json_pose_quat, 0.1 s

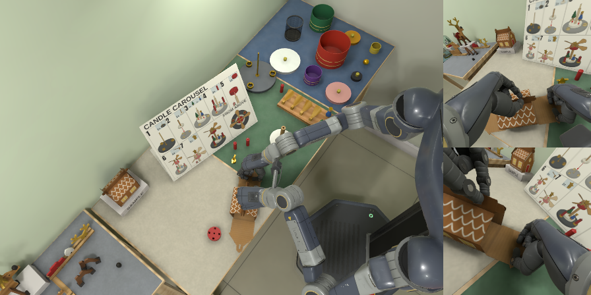R 524 -97 -3, 1 35 -94, 100 0 1, 4, tips 17 33 105, 18 60 107, 6 44 74, -10 40 66, -22 39 59. L 524 -10 107, 11 -33 -94, -98 -20 -4, 0, tips 17 -40 123, 20 -56 125, 6 -44 74, -10 -40 66, -21 -39 59. Base. Camera 469 409 1363, 13 -41 -90, -98 -18 -5
{"right": {"position": [0.524, -0.097, -0.003], "rotation": [0.121, -0.695, -0.697, -0.128], "gripper": 0.004, "thumb": [0.017, 0.033, 0.105], "index": [0.018, 0.060, 0.107], "middle": [0.006, 0.044, 0.074], "ring": [-0.010, 0.040, 0.066], "little": [-0.022, 0.039, 0.059]}, "left": {"position": [0.524, -0.010, 0.107], "rotation": [0.094, 0.762, -0.624, 0.149], "gripper": 0.000, "thumb": [0.017, -0.040, 0.123], "index": [0.020, -0.056, 0.125], "middle": [0.006, -0.044, 0.074], "ring": [-0.010, -0.040, 0.066], "little": [-0.021, -0.039, 0.059]}, "base": [0.000, 0.000, 0.000]}

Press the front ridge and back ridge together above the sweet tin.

{"right": {"position": [0.524, -0.098, -0.007], "rotation": [0.123, -0.696, -0.696, -0.124], "gripper": 0.005, "thumb": [0.016, 0.033, 0.106], "index": [0.017, 0.062, 0.109], "little": [-0.021, 0.039, 0.060]}, "left": {"position": [0.525, -0.009, 0.107], "thumb": [0.014, -0.039, 0.123], "index": [0.021, -0.055, 0.125]}}
